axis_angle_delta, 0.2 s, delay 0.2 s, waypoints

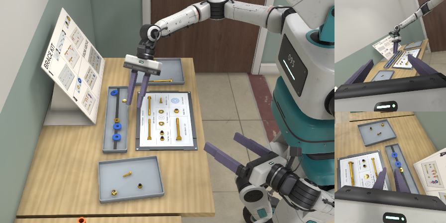R 612 -180 86, 27 52 -81, 89 -46 0, 30. L 364 163 214, 60 -80 -7, -77 -55 -33, 128. Camera 620 926 1017, -9 -75 -66, -100 10 2

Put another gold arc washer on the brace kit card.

right position: 5.6 -0.6 -1.2; rotation: -0.05 -0.05 -1.00 3.5
left position: 0.0 0.0 0.0
